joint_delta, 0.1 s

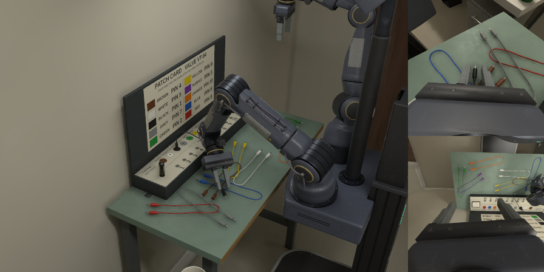R joints -30 7 -26 66 -18 108 -8, 394 -308 464, 0 0 -100, -10 100 0, 100. L joints -11 63 -1 88 -36 87 -3, 379 200 38, -57 51 -64, 68 74 -1, 24. Torso joints 517. Base. Camera -248 1397 1110, 43 -73 -53, -86 -51 0

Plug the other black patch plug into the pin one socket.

L496506502485504511498500 B500500500
